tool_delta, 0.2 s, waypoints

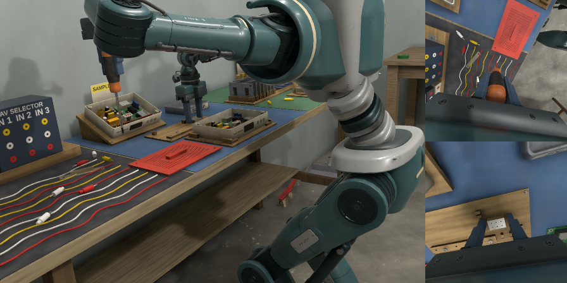R -94 362 1374, 1 100 0, 62 0 79, 47. L -245 121 965, 1 100 0, 86 -1 -51, 29. Base. Camera 376, -3 31 95, 100 8 0

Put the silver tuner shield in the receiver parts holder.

R500500499500500500500 L500500499500500500471 B500500500
